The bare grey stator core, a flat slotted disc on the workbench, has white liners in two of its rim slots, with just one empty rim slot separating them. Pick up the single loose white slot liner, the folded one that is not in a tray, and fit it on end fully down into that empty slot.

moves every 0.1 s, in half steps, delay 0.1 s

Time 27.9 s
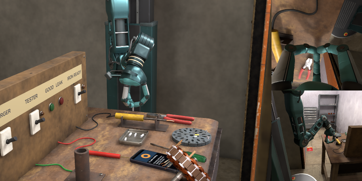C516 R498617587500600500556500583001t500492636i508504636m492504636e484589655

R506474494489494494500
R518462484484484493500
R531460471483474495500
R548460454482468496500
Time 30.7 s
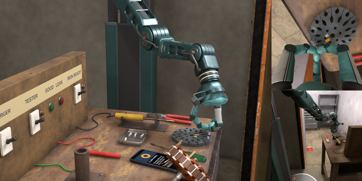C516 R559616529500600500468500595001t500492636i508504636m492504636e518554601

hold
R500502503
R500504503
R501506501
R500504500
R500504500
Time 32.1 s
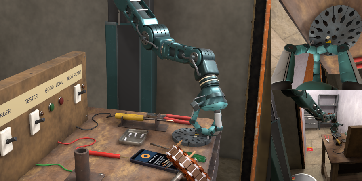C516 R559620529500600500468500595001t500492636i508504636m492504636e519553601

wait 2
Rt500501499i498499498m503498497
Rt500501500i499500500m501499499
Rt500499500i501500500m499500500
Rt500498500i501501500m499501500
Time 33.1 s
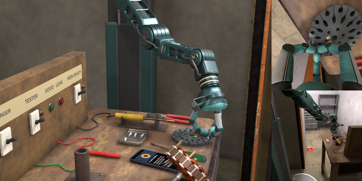C516 R559621529500600500468500595009t500487636i511506636m489506636e519553601

hold
hold
R500498500
R500494500
R499490501
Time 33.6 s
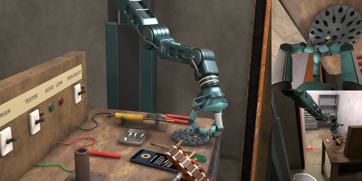C516 R559620529500600500468500595014t500484636i514508636m487508636e519553601

R499480501
R497470503
R497458506
R493448513
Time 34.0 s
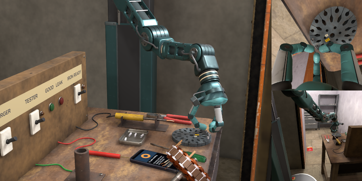C516 R559616529500600500468500595015t500484636i514508636m487508636e518555602

R490446516
R487450519
R490462516
R493472513
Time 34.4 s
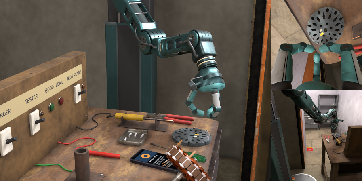C516 R557605533500600500468500595015t500484636i514508636m487508636e517558604

hold
R500494503
hold
hold
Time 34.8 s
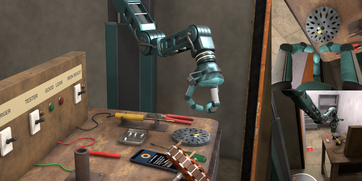C516 R556602534500600500468500595015t500484636i514508636m487508636e516559605

hold
hold
hold
hold
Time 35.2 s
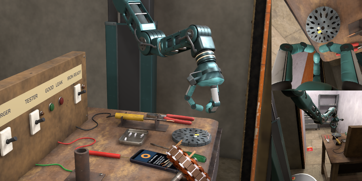C516 R556602534500600500468500595015t500484636i514508636m487508636e516559605

hold
hold
hold
hold
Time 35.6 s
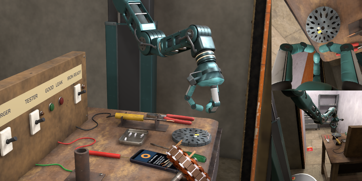C516 R556602534500600500468500595015t500484636i514508636m487508636e516559605

done
